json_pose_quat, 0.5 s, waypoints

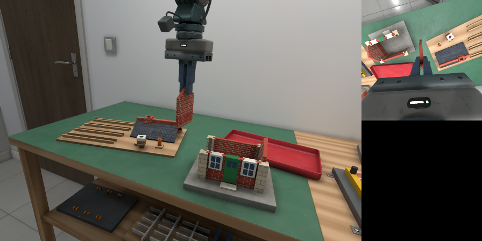R 643 139 213, 0 1 -100, -46 89 1, 7. Camera 361 -291 305, 50 80 -33, 85 -52 5
{"arm": {"position": [0.643, 0.139, 0.213], "rotation": [0.000, 0.234, -0.972, -0.004], "gripper": 0.007}}

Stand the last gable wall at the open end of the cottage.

{"arm": {"position": [0.660, 0.057, 0.204], "rotation": [0.000, 0.337, -0.942, -0.001]}}
